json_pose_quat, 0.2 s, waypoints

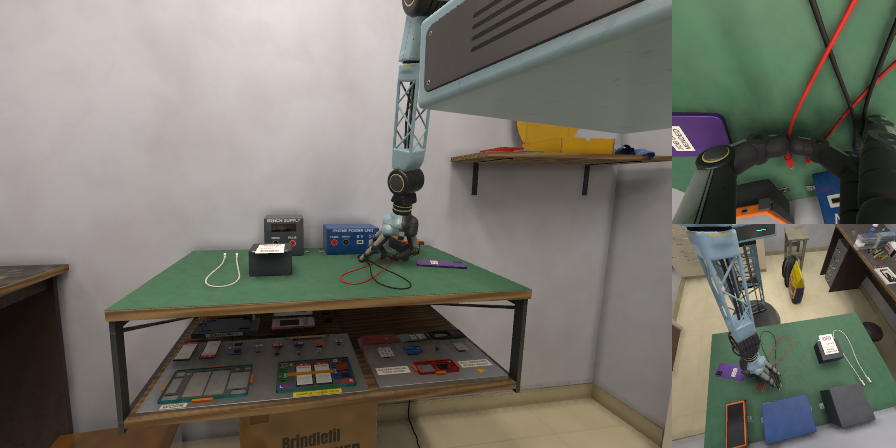R 770 -149 830, 30 -11 -95, 55 83 8, 0, tips 0 -6 157, 30 111 168, 0 14 158, -30 95 176. Camera -81 423 1076, 92 -38 -12, -38 -92 1
{"arm": {"position": [0.770, -0.149, 0.830], "rotation": [0.163, 0.291, 0.943, -0.006], "gripper": 0.000, "thumb": [0.000, -0.006, 0.157], "index": [0.030, 0.111, 0.168], "middle": [0.000, 0.014, 0.158], "ring": [-0.030, 0.095, 0.176]}}

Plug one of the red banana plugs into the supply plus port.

{"arm": {"position": [0.769, -0.149, 0.829], "rotation": [0.162, 0.290, 0.943, -0.010], "thumb": [0.000, -0.003, 0.155], "index": [0.030, 0.108, 0.171], "middle": [0.000, 0.010, 0.156]}}
